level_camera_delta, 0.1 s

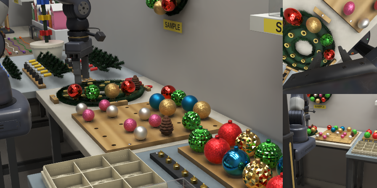R -206 341 1484, 0 100 0, -24 0 -97, 57. Base. Camera 423, -1 26 96, 100 4 0

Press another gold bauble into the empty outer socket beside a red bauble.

R541492471500498500505 B500500500
